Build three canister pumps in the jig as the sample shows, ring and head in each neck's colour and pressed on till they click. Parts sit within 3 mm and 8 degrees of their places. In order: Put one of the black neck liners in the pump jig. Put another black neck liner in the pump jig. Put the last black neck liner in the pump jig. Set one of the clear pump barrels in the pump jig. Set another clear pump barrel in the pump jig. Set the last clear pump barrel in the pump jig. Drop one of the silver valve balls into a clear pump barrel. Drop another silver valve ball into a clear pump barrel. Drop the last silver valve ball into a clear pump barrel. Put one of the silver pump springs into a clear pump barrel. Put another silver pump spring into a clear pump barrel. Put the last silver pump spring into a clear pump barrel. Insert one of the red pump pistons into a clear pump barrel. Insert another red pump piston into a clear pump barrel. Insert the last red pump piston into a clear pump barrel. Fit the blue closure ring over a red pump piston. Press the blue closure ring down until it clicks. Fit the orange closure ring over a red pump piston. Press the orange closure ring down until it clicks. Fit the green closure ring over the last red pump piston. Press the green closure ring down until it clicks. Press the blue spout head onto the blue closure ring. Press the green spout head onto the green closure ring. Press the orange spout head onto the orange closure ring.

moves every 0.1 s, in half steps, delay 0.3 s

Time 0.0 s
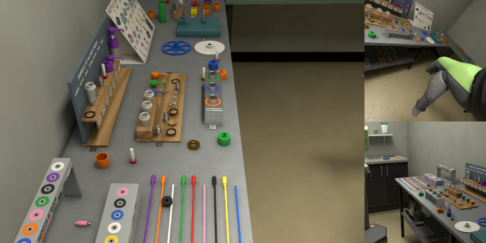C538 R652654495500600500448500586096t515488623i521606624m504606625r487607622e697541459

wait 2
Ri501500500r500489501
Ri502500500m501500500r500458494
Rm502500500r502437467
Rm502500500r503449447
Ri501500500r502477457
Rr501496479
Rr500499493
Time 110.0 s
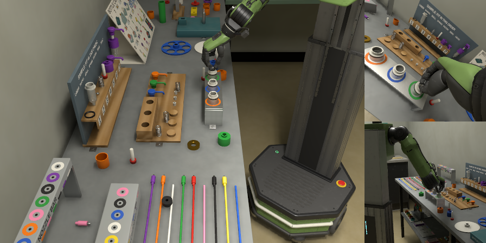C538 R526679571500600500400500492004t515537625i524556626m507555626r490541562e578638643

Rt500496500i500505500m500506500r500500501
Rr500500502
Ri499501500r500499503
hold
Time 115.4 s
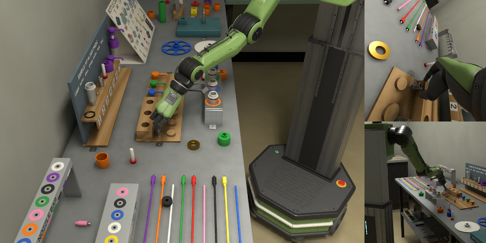C538 R475696502453587518464500407016t515525625i515568626m506543574r490540566e556638565

hold
Rt500505500i500496500
Rt500506500i500495500
Ri500495500
Rt500505500i500494500
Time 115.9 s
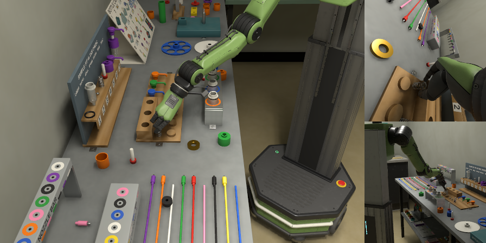C538 R474699502453587518464500407016t515525625i515568626m506543574r490540566e556637564

Rt500505500i500494500
Rt500503499i500497499
Rt500507497i501493497m500500498r500500498
Rt501509497i502491497m500500497r500500497
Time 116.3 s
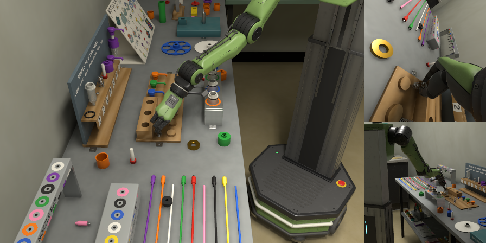C538 R474699502453587518464500407008t515530625i515564626m506543574r490540566e556637564

Rr500500497
Rt501509498m500500497r500500497
Rm500500497r500500497
Rm500500497r500500497
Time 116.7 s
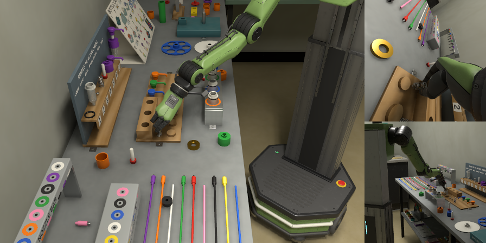C538 R474699502453587518464500407006t515531624i515562625m506543573r490540564e556637564

hold
R501496502m500500497r500501497
R506476504
R517454508
R539440520m500500497r500501498
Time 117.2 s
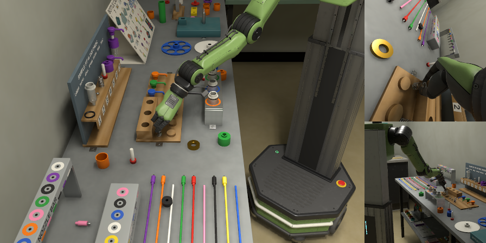C538 R474699502453587518464500407006t515532624i516562626m506543568r490540560e556637564

R560440532
R575446541502498499500
R584450546502496499500m500501498r500501499
R587454547500496500500
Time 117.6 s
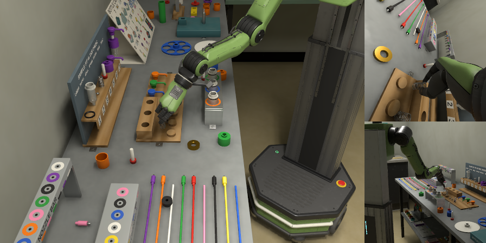C538 R480690505453587518464500407006t515532624i516562626m506544565r490542557e560642569

R589456548500496500500
R588456546500496500500
R588456546502494499500
R588456546502494499500
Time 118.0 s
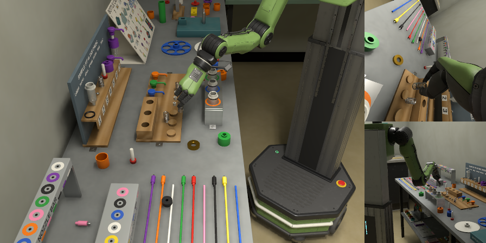C538 R495681512453586517466500406007t515532624i516562626m506544563r490543556e571650581

R586462545502494499500
R572480538500494500500
R552498527500494500500
R528506514
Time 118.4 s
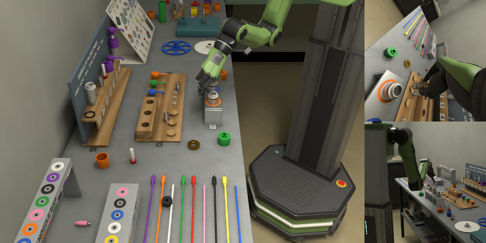C538 R515670523452586515470500405007t515532624i516562626m506545562r490543556e582655592

hold
hold
hold
R503510501
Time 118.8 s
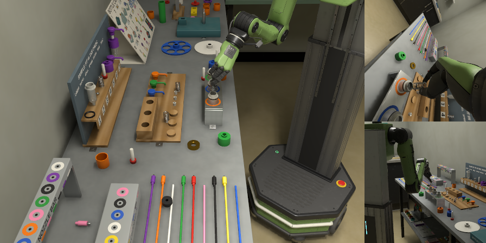C538 R524669528451586513474500404007t515532624i516562626m506545562r490543556e590657599

R503518501496500500500
R503524501
R500524500
R500524500
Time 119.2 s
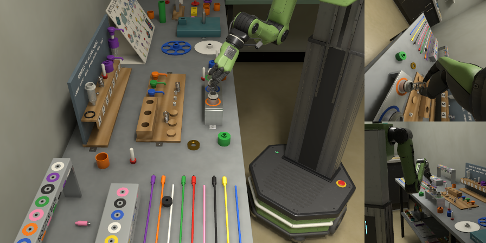C538 R524671528452587513474500404007t515532624i516562626m506545562r490543556e591657599

R500522500
R500522500500498500500
R500520500
hold
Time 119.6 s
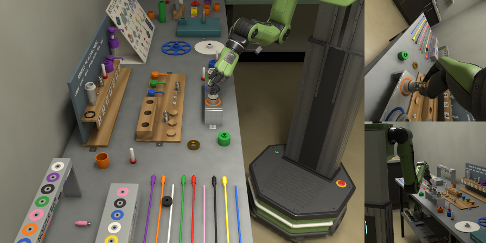C538 R524675528452587512473498404007t515532624i516562626m506545562r490543556e593657601

hold
R500500500
hold
Rt501506498i500493498
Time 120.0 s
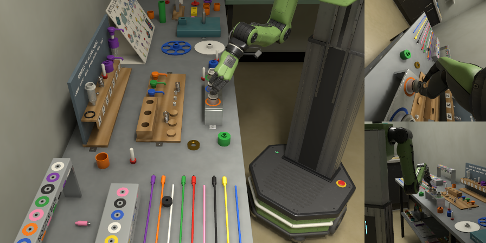C538 R524679528451587511474498403007t515532624i516562626m506545562r490543556e594657602

Rt500502499i500498499
Rt500499500i500501500
Rt500498500i501502500
Rt500497500i500503500
Rt500497500i500503500
Rm500499502r500499502
